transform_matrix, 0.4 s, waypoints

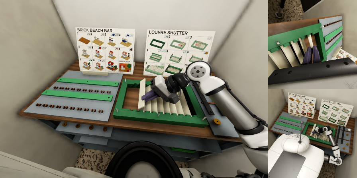R 515 26 907, -10 70 -71, -7 71 70, 6. Base. Camera 248 18 1240, 68 16 -72, 22 -97 0
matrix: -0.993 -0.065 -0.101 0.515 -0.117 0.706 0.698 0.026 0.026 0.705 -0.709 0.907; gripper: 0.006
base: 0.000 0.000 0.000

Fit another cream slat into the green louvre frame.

matrix: -0.992 -0.068 -0.103 0.515 -0.121 0.709 0.695 0.025 0.026 0.702 -0.712 0.903; gripper: 0.000
